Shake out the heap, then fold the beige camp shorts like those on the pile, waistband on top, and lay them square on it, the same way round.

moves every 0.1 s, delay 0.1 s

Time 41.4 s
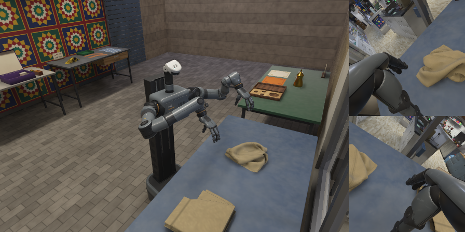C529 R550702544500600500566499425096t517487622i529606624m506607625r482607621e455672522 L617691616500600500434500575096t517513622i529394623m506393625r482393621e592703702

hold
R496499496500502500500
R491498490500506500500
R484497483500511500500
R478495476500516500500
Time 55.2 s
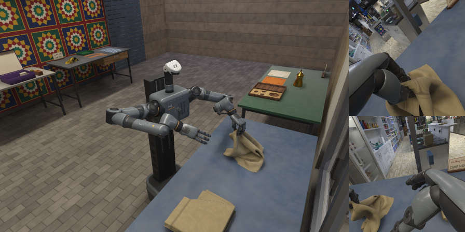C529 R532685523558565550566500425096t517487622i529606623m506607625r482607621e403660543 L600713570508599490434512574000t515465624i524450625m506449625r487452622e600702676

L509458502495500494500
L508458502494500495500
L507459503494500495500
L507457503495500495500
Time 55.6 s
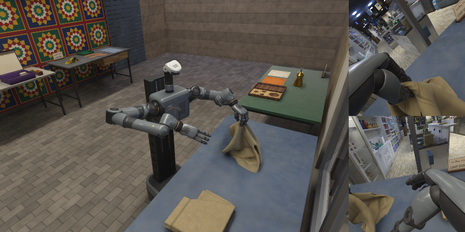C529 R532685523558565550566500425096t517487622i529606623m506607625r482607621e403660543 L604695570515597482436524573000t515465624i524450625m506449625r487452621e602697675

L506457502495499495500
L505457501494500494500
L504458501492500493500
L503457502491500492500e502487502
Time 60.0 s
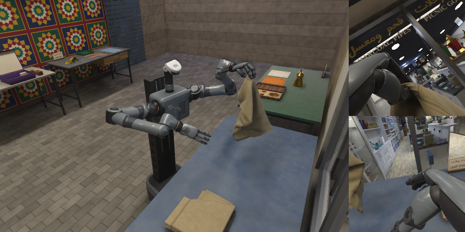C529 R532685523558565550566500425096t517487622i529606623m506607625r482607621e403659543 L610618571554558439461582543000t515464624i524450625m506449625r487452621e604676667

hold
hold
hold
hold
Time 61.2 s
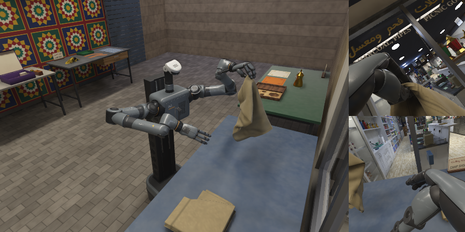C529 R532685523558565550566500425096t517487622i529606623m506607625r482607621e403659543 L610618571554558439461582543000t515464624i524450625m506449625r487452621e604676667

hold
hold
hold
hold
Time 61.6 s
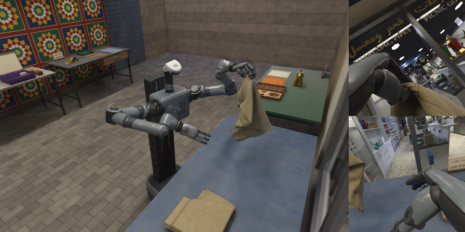C529 R532685523558565550566500425096t517487622i529606623m506607625r482607621e403659543 L610618571554558439461582543000t515464624i524450625m506449625r487452621e604676667

hold
hold
hold
hold
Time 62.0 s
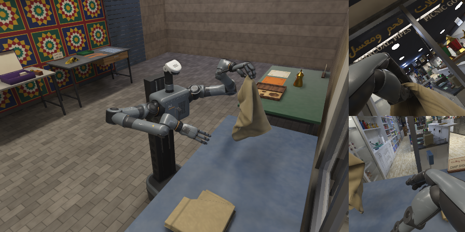C529 R532685523558565550566500425096t517487622i529606623m506607625r482607621e403659543 L610618571554558439461582543000t515464624i524450625m506449625r487452621e604676667

hold
hold
hold
hold
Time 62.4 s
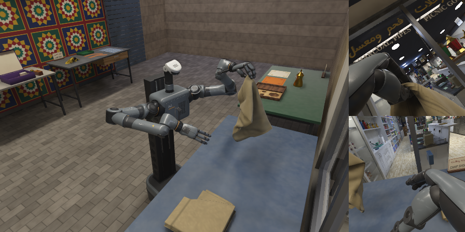C529 R532685523558565550566500425096t517487622i529606623m506607625r482607621e403659543 L610618571554558439461582543000t515464624i524450625m506449625r487452621e604676667

hold
hold
hold
hold
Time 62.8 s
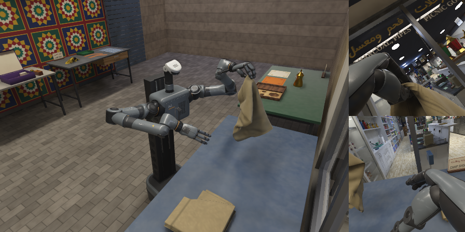C529 R532685523558565550566500425096t517487622i529606623m506607625r482607621e403659543 L610618571554558439461582543000t515464624i524450625m506449625r487452621e604676667

hold
hold
hold
hold
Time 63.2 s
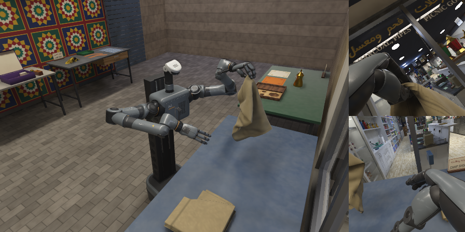C529 R532685523558565550566500425096t517487622i529606623m506607625r482607621e403659543 L610618571554558439461582543000t515464624i524450625m506449625r487452621e604676667

hold
hold
hold
hold
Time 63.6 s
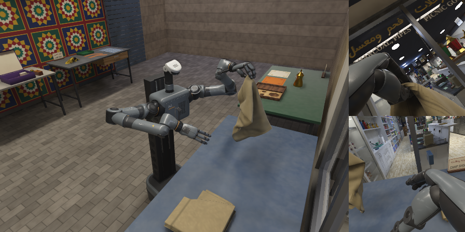C529 R532685523558565550566500425096t517487622i529606623m506607625r482607621e403659543 L610618571554558439461582543000t515464624i524450625m506449625r487452621e604676667

hold
hold
hold
hold
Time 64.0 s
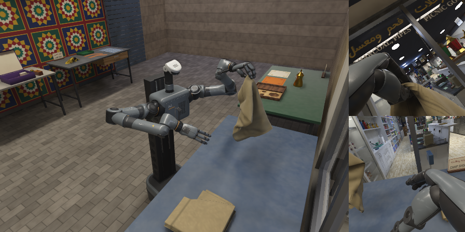C529 R532685523558565550566500425096t517487622i529606623m506607625r482607621e403659543 L610618571554558439461582543000t515464624i524450625m506449625r487452621e604676667

hold
hold
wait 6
R503499502501501499500t500501501i500499501m500498500r500498500 L500499499500499500500
R507497504502504497500t500507502i499493501m500493500r501493500 L500499497500497501500
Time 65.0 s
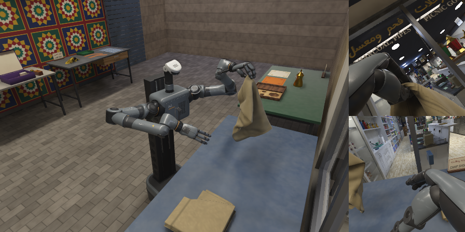C529 R532685523558564550566500425096t517487622i529606624m506607625r482607621e403660542 L610618571554558439461582543000t515464624i524450625m506449625r487452621e604676667

R512496507503507496500t500511502i499489501m500488500r501488500 L501499495501494503500
R515496509504508496500t500509501m500488500r501488500 L502500493502493503500
R516495509504509495500i499495500m500495500r500495500 L502500492502493503500
R516495509504510495500t500503500i500496500m500496500r500496500 L502500493502493503500
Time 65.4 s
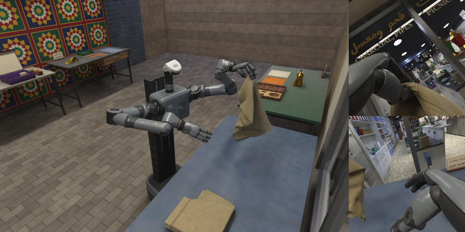C529 R538683526566558547558500419080t517498624i528595625m506595625r483594621e405661540 L611618568557561445455579541000t515464624i524450625m506449625r487452621e603672661

R516495510504510495500t499500500i500499500m500499500 L502499493502492503500
R516494510504509495500t500507501i500496501m500497500 L501499493502492504500
R516494509504509495500t500501500i500499500 L501500493501492504500
R516495509504510495500t500503500i500498500m500499500 L502500493501492503500
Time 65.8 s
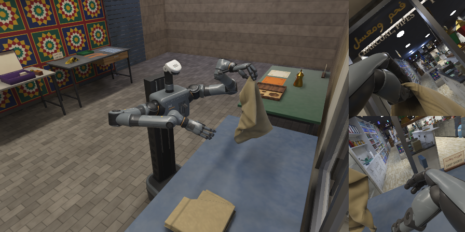C529 R545680529577550540546500411074t517502624i528591625m506592625r483592621e410661536 L612619565559566454446575538000t515464624i524450625m506449625r487452621e602668654

R517495509504510494500t500509500i500494500m500497500 L502500492502493503500
R517494509504510494500t500499500i500501500m500499500 L502499493502493503500
R517494509504510495500t500498500i500502500m500501500e521501489 L502499493502492503500
R517494509504510495500t500496499m500501500 L502500493502492504500e494489486
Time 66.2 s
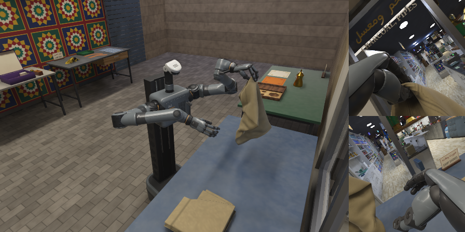C529 R553678533586541531534502406068t517505624i527589625m506590625r483592621e418662531 L613619562561570462439572533000t514464624i524450625m506449625r487452621e600664647

R517494510504510495500m500501500 L502500492502493504500
R517494510504510494500 L502499492501493503500
R516495510504509494500 L502500493502492503500
R516495509504509495500 L501500493502492503500
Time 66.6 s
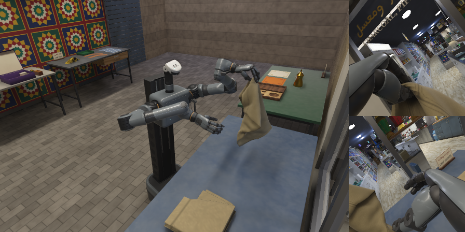C529 R561675537592532521520505402072t517503623i528591625m506591625r483592621e429664526 L614619559561574471432568527000t514464624i524450625m506449625r487452621e597660641

R517495509504509495500 L501500492502493503500
R517494510504510495500 L502500492502493504500
R517494511504510495500 L503499493502492504500
R518494511504509494500 L502499493501492503500
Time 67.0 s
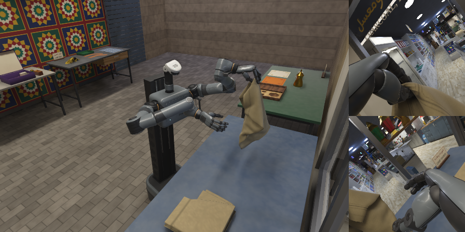C529 R568673539596525511509509401072t517503623i528591625m506591625r483592621e440666523 L615620556560577480426564522000t514464624i524450625m506449625r487452621e594658636

R518495510504509494500 L502500493501493503500
R516495509504509495500 L502500493502493503500
R513496508503508496500 L501499495502494503500
R510497507502505497500 L500499497501496502500
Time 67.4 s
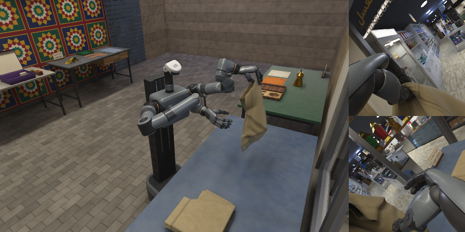C529 R577670543599516498495515401072t517502623i528591625m506591625r483592621e459668523 L616620553558581489420559514000t514464624i524450625m506449625r487452621e588653629

R505498504501503498500 L499499498500498501500
L500499500500499500500
hold
hold
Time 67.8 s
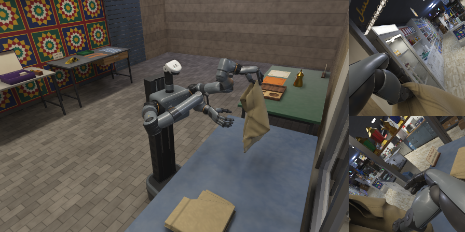C529 R579669544599513494492517402072t517502623i528591625m506591625r483592621e463668524 L616620552557582491419558512000t514464624i524450625m506449625r487452621e587653627

hold
hold
hold
hold
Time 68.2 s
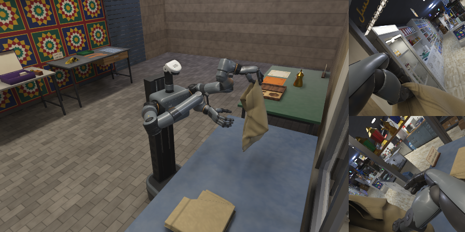C529 R579669544599513494492517402072t517502623i528591625m506591625r483592621e462668524 L617620552557582491419558512000t514464624i524450625m506449625r487452621e587653628

hold
hold
hold
hold
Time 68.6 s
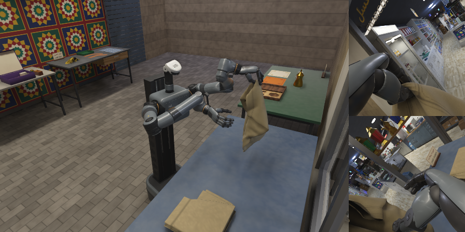C529 R579669544599513494492517402072t517502623i528591625m506591625r483592621e462668523 L616620552557582491419558512000t514464624i524450625m506449625r487452621e587653628

hold
hold
hold
hold
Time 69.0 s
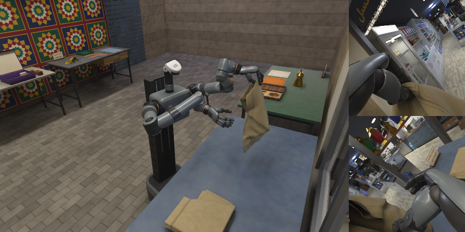C529 R579669544599513494492517402072t517502623i528591625m506591625r483592621e462668523 L616620552557582491419558512000t514464624i524450625m506449625r487452621e587653628

hold
hold
hold
hold
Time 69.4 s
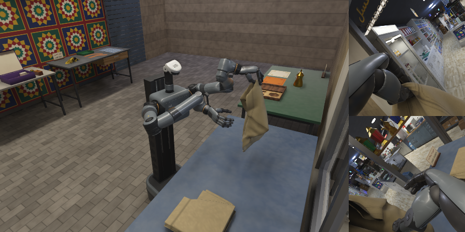C529 R579669544599513494492517402072t517502623i528591625m506591625r483592621e462668523 L617620552557582491419558512000t514464624i524450625m506449625r487452621e587653628

hold
hold
hold
hold
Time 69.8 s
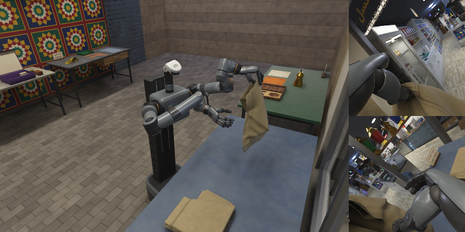C529 R579669544599513494492517402072t517502623i528591625m506591625r483592621e462668523 L616620552557582491419558512000t514464624i524450625m506449625r487452621e587653628

hold
hold
hold
hold
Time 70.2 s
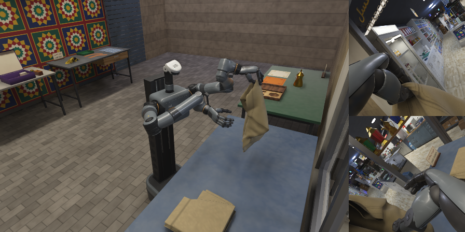C529 R579669544599513494492517402072t517502623i528591625m506591625r483592621e462668523 L616620552557582491419558512000t514464624i524450625m506449625r487452621e587653628

hold
R502500503500503499500t500504500i500499500m500498500r500498500
R506500507500506496500t500509500i499493500m500492500r501492500
R511501511501509493500t500512500i499489500m500488500r501488500
R513501512501512492500t500505500i499489500m500490500r501490500e537496513 L500499501
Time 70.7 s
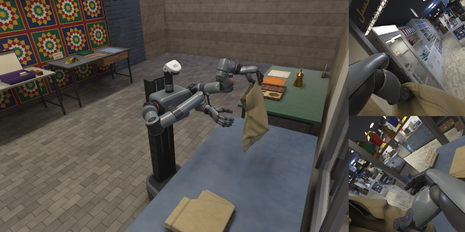C529 R581669546599508486485518403058t517510623i527585625m506584625r484584621e470668525 L616620552557582491419558512000t514464624i524450625m506449625r487452621e587653628

R514502512501514491500t500504500i500496500m500495500r500495500e540488518
R514501511501514491500t500499500m500500499r500498500e539486521
R514501510501514491500t500507500i500497500m500498500e537487523
R513500508501514491500t500501500i500498500m500499500e535488525
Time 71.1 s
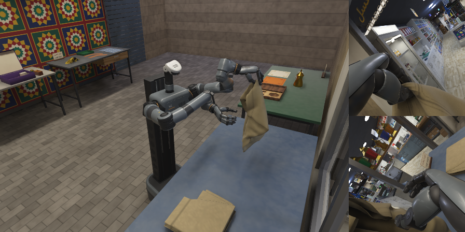C529 R586670550595497469470522407051t517513623i527581625m506580624r485579621e483665531 L616620552557582491419558512000t514464624i524450625m506449625r487452621e587653627

R513501507501514491500t500504500i500497499e533489527
R513501505500513491500t500499500i500500499e529491527
R513500503500510493500e523495523
R514499500501506496500i500501500e516497517
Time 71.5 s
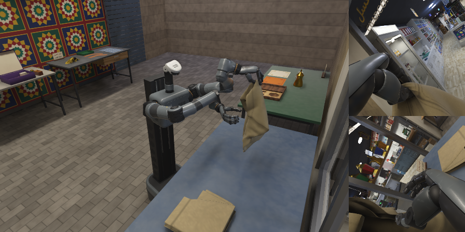C529 R592670551586485451456527414046t517516623i526578624m506579624r485579621e497660542 L617620552557582491419558512000t514464624i524450625m506449625r487452621e587653627

R516498495501503498500e510494513
R518496490e507489512
R521494486e505486512
R523494485e505485513
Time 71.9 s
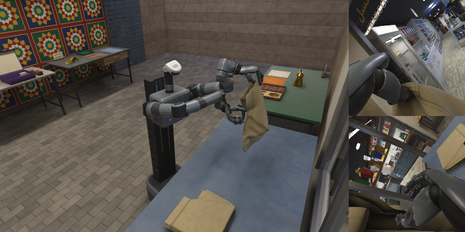C529 R601668547583483447453529417047t517515623i526579624m506579624r485579621e503656549 L616620552557582491419558512000t514464624i524450625m506449625r487452621e587653627

R519495487e505487513
R513496490e503489510
R506498494e501494505
hold
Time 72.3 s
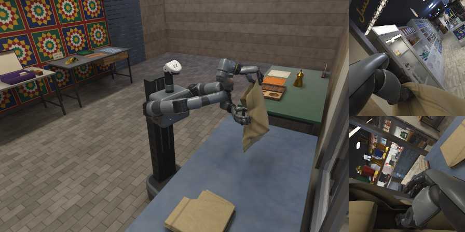C529 R607667543583483447453529416047t517515623i526579624m506579624r485579621e504652553 L617620552557582491419558512000t514464624i524450625m506449625r487452621e587653627

hold
hold
hold
hold
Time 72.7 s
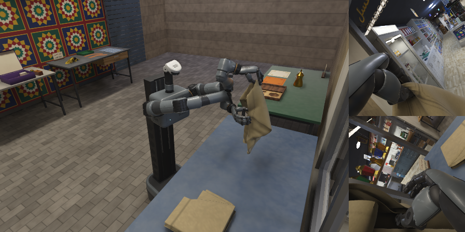C529 R607667542583483448453529416047t517515623i526579624m506579624r485579621e504651554 L616620552557582491419558512000t514464624i524450625m506449625r487452621e587653627

hold
hold
hold
hold
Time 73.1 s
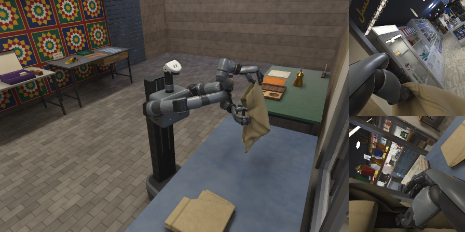C529 R607667542583483448453529416047t517515623i526579624m506579624r485579621e504651554 L616620552557582491419558512000t514464624i524450625m506449625r487452621e587653627

hold
hold
hold
hold
